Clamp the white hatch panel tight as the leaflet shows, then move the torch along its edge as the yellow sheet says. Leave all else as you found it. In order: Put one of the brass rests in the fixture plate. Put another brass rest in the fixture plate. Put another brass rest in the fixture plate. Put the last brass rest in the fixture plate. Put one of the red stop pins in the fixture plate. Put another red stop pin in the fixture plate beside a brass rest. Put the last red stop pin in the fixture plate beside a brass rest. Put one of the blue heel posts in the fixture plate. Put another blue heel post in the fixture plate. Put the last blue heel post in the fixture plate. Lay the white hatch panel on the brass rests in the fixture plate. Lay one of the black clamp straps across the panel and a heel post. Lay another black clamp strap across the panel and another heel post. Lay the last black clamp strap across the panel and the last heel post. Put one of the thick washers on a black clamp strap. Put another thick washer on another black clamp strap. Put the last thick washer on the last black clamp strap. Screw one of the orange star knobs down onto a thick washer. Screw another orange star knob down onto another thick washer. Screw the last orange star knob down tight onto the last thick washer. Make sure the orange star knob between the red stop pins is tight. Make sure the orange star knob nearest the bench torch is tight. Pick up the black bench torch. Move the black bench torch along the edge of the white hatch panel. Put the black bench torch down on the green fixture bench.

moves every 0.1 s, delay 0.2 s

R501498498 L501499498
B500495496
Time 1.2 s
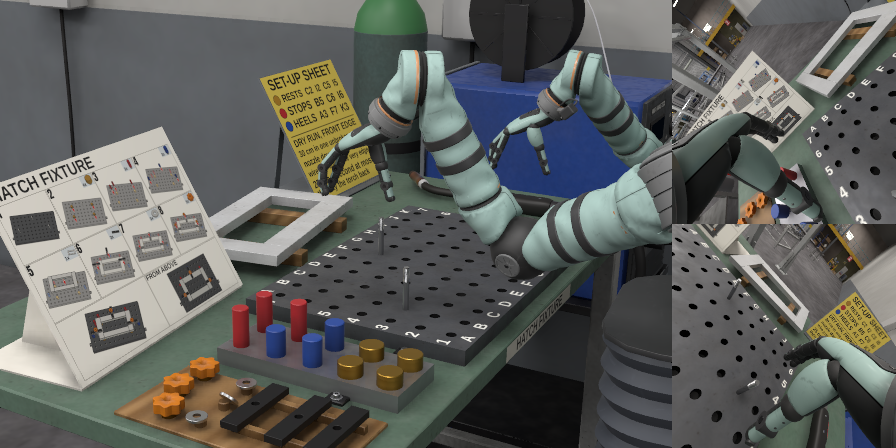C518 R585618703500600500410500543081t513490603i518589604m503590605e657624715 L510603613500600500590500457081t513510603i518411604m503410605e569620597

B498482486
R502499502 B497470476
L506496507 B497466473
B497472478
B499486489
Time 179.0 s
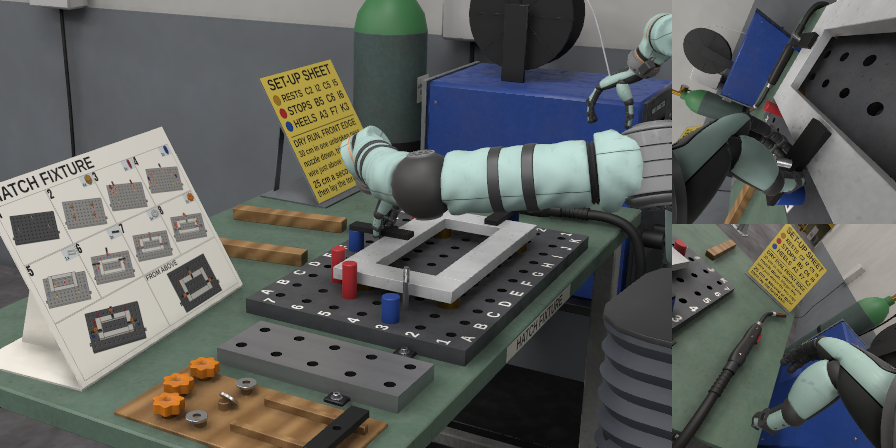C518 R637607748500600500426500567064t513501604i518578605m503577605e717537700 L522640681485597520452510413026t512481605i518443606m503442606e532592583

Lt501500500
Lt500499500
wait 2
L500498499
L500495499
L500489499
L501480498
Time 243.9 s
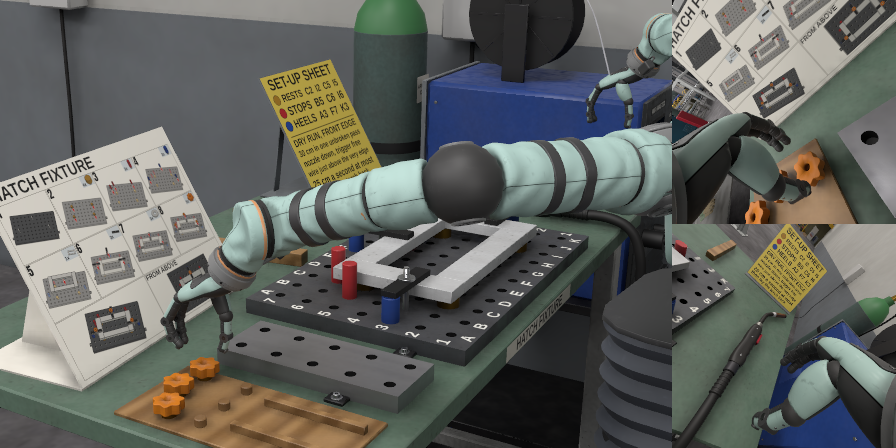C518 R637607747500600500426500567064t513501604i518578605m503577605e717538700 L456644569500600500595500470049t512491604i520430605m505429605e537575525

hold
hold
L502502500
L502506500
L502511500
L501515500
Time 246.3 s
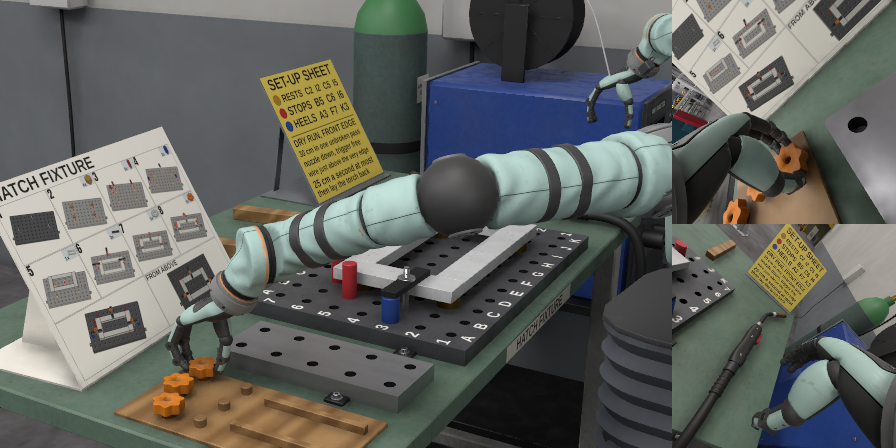C518 R637607747500600500426500567064t513501604i518578605m503577605e717538700 L456653570500600500595500470032t513481604i520437605m505437605e536579526

hold
hold
hold
L501495500
L501489500
L502478500
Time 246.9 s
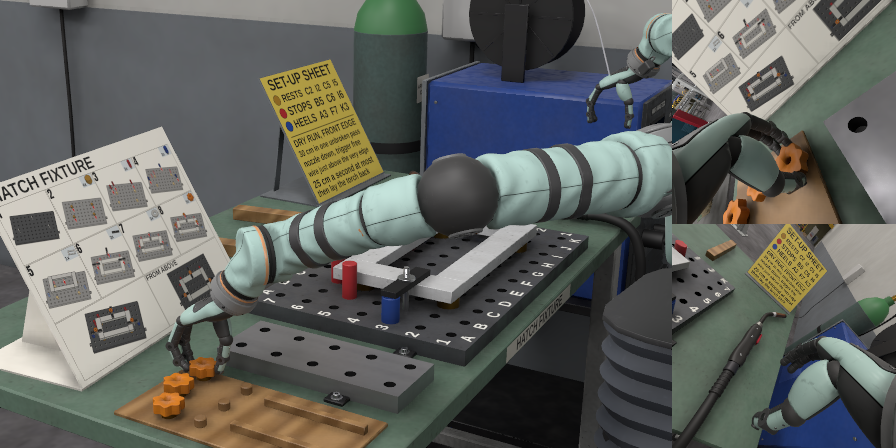C518 R637607747500600500426500567064t513501604i518578605m503577605e717538700 L456653570500600500595500470032t513482604i520438605m504438605e536579526

L503467502
L507459506
L514454512
L521456521
L527463529e504482499
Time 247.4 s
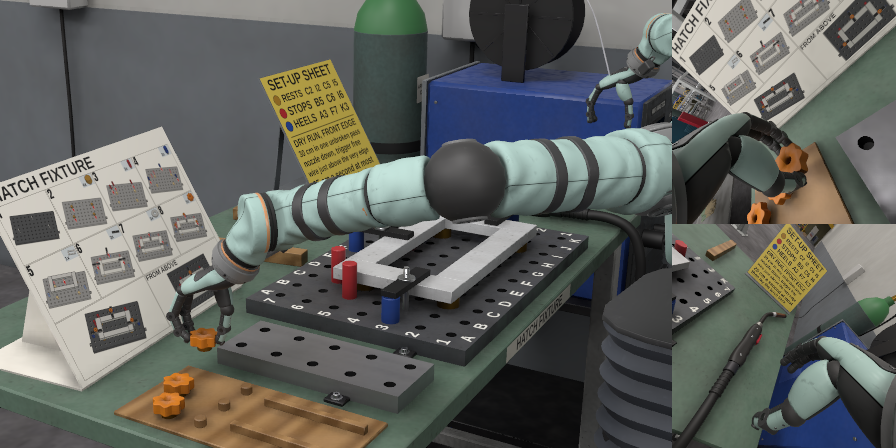C518 R637607747500600500426500567064t513501604i518578605m503577605e717538700 L457642570499600500595501470032t513482604i520438605m504438605e538573523

L532473534500503499500
L535483537500507499500
L537491539500508499500
L537495540500507499500
L538498540500506499500
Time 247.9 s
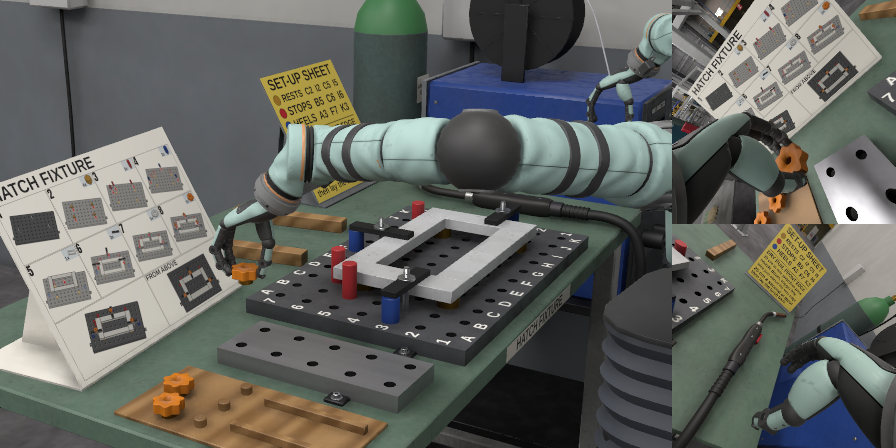C518 R637607748500600500426500567064t513501604i518578605m503577605e717538700 L472623587499600500594501465032t513482604i520438605m504438605e541565522

L538498540500505500500
L538498540500504500500
L538499540500505499500e489501523
L537499540501505499500t501472490m501514496e489500525
L537498539501505500500e489501529
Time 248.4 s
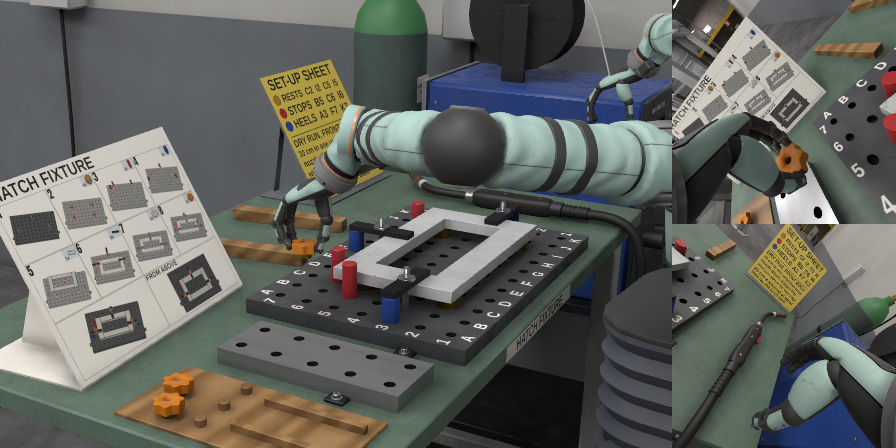C518 R637607748500600500426500567064t513501604i518578605m503577605e717538700 L493622609499600499590501456032t513482604i520438605m504438605e537565528

L537498539500505500500
L537499539500505500500
L537499539500505499500
L537498539501504499500
L537498538501504500500t505472490
